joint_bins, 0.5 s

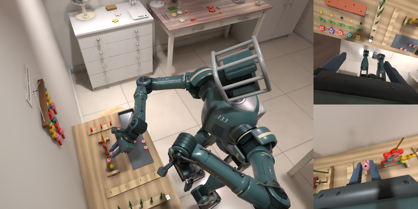R joints 82 27 -81 95 42 -80 -110, 614 -87 178, 71 -1 -71, -2 -100 -1, 22. L joints 130 43 -98 94 121 -107 54, 416 206 369, 0 0 -100, 0 -100 0, 110. Torso joints 351. Base. Camera 633 484 1165, -27 -59 -76, -91 40 0

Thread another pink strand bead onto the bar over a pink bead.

126 121 127 105 127 141 118 38 128 128 128 128 128 128 128 255 128 128 128 128
